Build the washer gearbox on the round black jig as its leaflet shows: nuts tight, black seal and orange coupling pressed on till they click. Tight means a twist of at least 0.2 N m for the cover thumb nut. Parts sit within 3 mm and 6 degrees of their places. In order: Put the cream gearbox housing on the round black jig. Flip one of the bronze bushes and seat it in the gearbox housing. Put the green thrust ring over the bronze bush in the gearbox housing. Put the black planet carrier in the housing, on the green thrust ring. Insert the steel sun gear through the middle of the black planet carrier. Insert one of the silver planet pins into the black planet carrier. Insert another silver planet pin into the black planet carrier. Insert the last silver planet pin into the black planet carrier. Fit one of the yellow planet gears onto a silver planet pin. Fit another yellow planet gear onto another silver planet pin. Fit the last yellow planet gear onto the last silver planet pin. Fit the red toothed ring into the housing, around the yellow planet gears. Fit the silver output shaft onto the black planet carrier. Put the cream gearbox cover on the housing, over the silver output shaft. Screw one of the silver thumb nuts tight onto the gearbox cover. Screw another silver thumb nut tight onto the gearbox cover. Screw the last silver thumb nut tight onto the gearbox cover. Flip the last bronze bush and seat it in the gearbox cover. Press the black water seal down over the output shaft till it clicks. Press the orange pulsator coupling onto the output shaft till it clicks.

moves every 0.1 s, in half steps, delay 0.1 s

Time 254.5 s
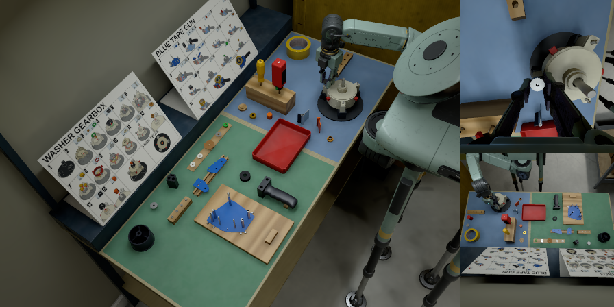C553 R561810561500600500565500424023e646768538

R500500498500568500500e502504500
R500500498500524500500
hold
hold
R500500500500452500510
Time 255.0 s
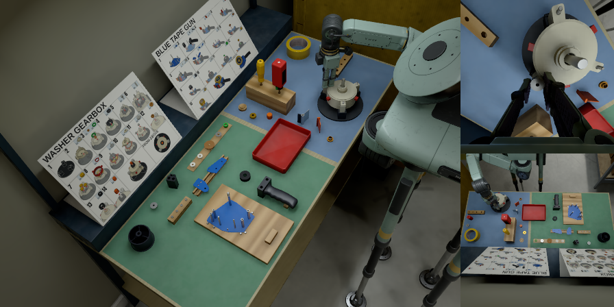C553 R561810561500600500518500402023e646767538

R500500500500404500509
R500500500500382500500e497530518
R500502500500384500500e500504502
R500500500500386500500e499506504
R500500500500384500500e500504502
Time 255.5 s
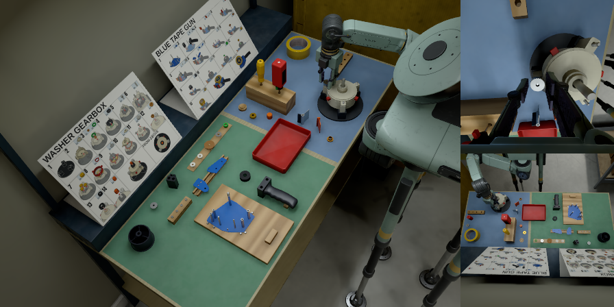C553 R561810560500600500582500443032e646773541

R500500502500380500500e502498498
R500500500502384500500e500500500
R500500500502384500500e502498498
R500500500500384500500e503492494
R500500500500382500500e498502502
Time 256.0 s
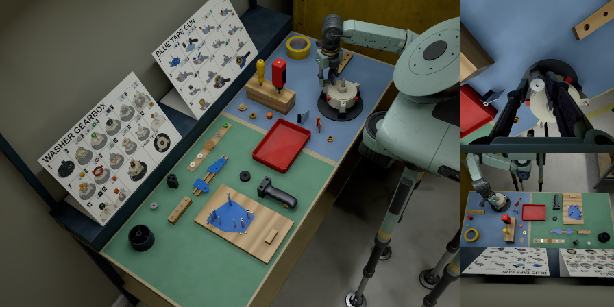C553 R561810561500600501589500545032e646773541

R500500500500384500500e500504502
R500500500500382500500e500500500
R500500500500384500500e500500500
R500500500500382500500e500496498
R500500500500384500500e500504502
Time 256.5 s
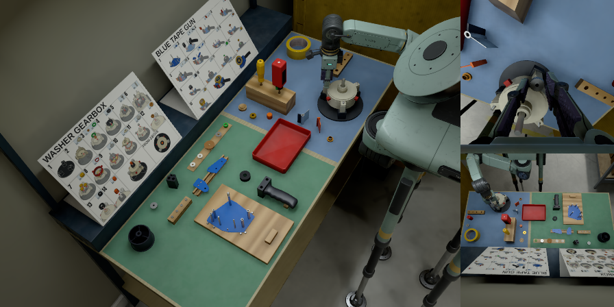C553 R561810561500600500501500600032e646773541

R502500500500384500500e500506502
R500500500500382500500e500496498
R500500500502384500500e501492496
R500500500502384500500e500504502
R500500500500384500500e500504502
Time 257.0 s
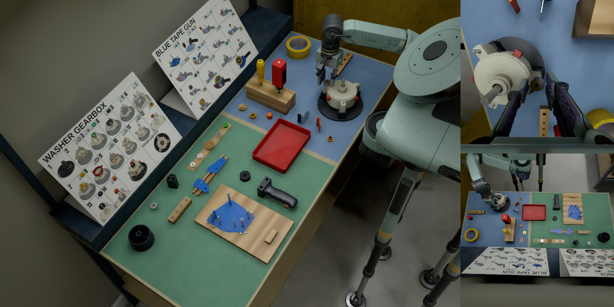C553 R561810561500600500412500548032e646773541

R500500500500384500500e498502502
R500500500500382500500e500500500
R500500500500382500500e501492496
R500500500500384498500e497506506
R500500500502392500500
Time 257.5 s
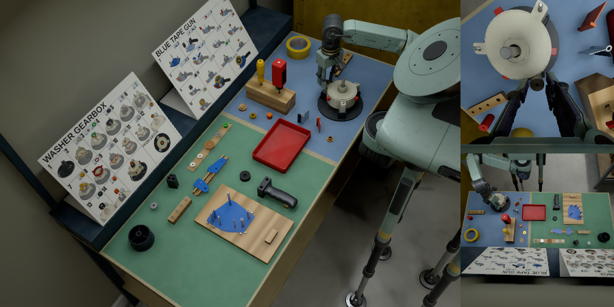C553 R561810561500600500417500444032e646773541

R500502500500430500500
R500502500500474500500
hold
hold
R500500500500500500484
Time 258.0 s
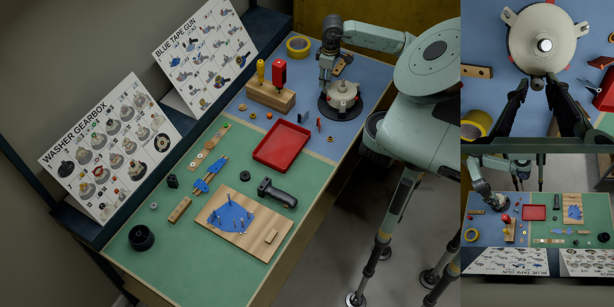C553 R561810560500600500455500410032e645779544

hold
hold
hold
hold
hold
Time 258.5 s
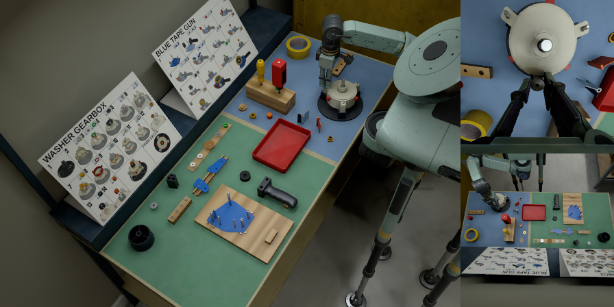C553 R561810560500600500456500410024e645779544

R500500500500500500490
hold
R500500500500508500500
R500500500500546500500e504474487
R500500500500586500500
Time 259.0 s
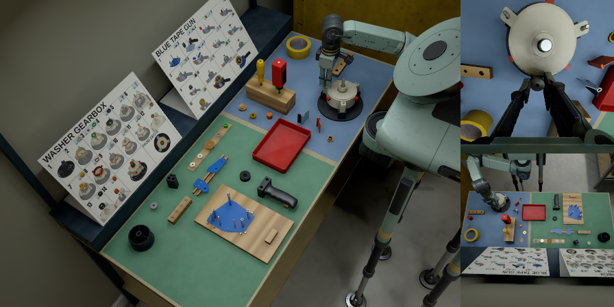C553 R561810560500600500454500411023e645778544

R500500500500606500500e507444469
R500500500500606500500
R500500500500606500500e500476486
R500500502500608500500e500500500
R500500502500608500500e499504504
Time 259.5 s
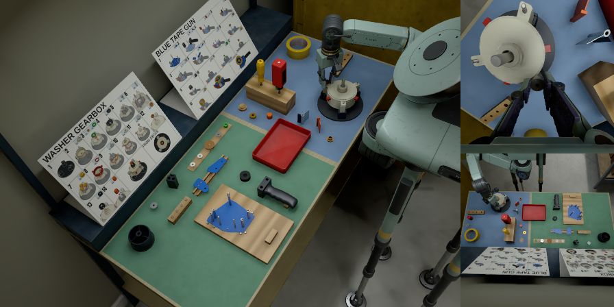C553 R561810560500600500402500482023e647767537

R500500500500608500500e500502502
R500500500500610500500e500504502
R500500500500606500500e501496496
R500500500500608500500e500498500
R500500500500610500500e500496498
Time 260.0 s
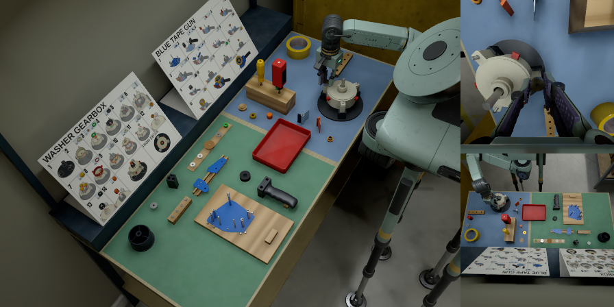C553 R561810561500600500431500573023e647768538

R500502500500610500500e502498498
R500502500500604500500e501510504
R500502500500580500500e501510504
R500502500502554500500
R500502500502538500500
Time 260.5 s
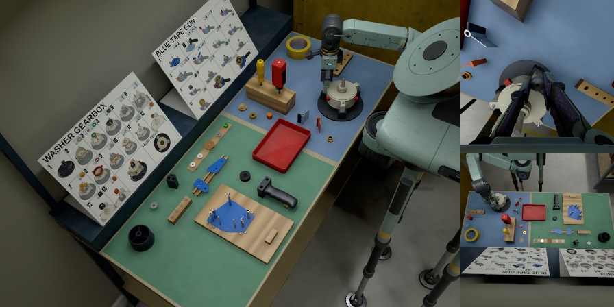C553 R561810561500600500517500599023e646768538

R500502500500536500500e502502500
R500502500500536500500e501516508
R500502500500540500500
R500502500500566500500e500496498
R500502500500592500500e502500500
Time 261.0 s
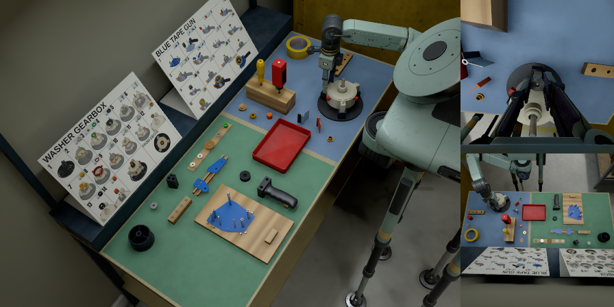C553 R561810561500600500550500586023e646768538

R500502500500608502500e502506502
R500502500500606502500e502504500
R500502500500578502500e504510503
R500502500500554502500
R500502500500540502500
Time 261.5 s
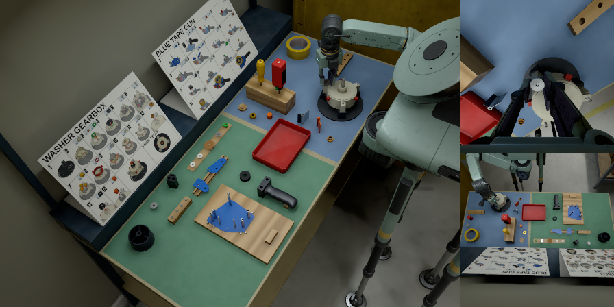C553 R561810561501600500598499520023e646768538

R500502500502538502500e504492490
R500502500502538502500e504508501
R500502500500538502500e503516507
R500500500500496500500e500498498
hold
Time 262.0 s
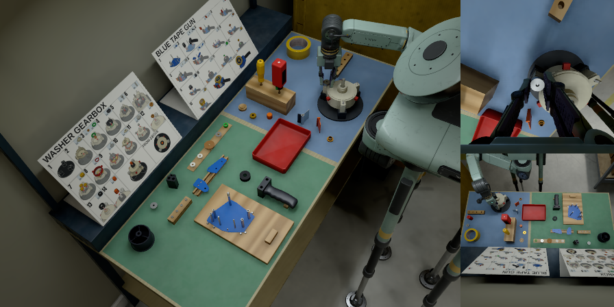C553 R561810561501600500599499485023e646768538

hold
hold
hold
R500500500500498500511
hold
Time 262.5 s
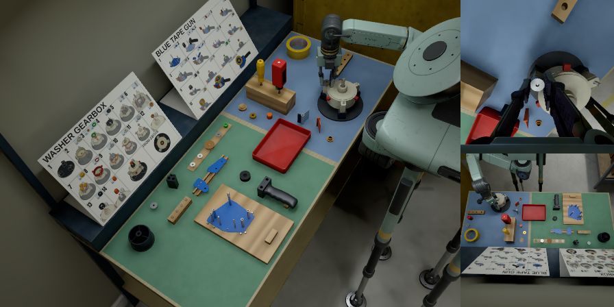C553 R561810561501600500600499493023e646767537

hold
hold
R500498500
R500480502e497504506
R501460506500496500500e492504509
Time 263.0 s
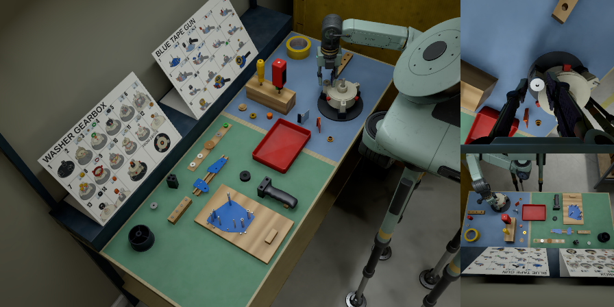C553 R561809561501600500600499494034e646767538

R503466539500474500500
R506486580500450500500
R508508607500436500500e476530532
R509522615500428500500e473516526
R510526617502426500500e472510524
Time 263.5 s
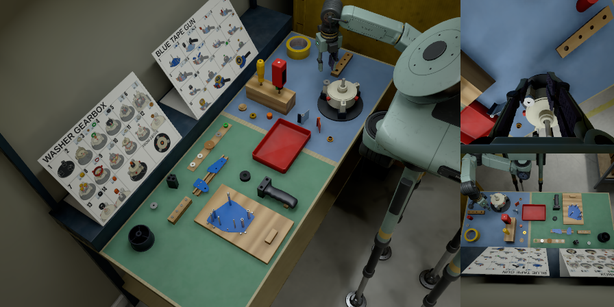C553 R563805579500600499595500532034e642772543

R510526619504426501500e467520529
R510526621504424501500e458518531
R510528621502424500500e451502526
R512528620502426500500
R512528618504426499500
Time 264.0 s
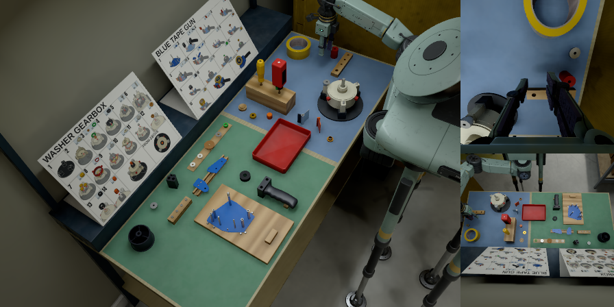C553 R565812610500600499552501585034e631775551

R509534603504436499500
R507540588504446501500
R504538558504464501500
R503532529504480499500
R500518510
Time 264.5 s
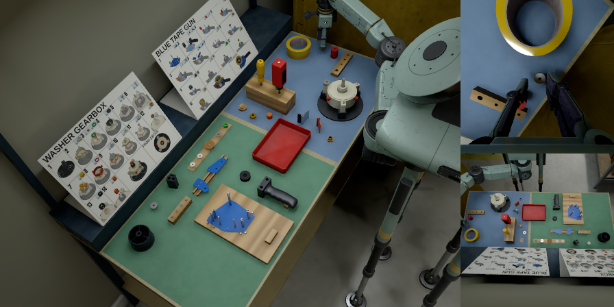C553 R567821632499600499507501600034e615781559

hold
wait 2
R500500500
hold
hold
R502508500500500500506
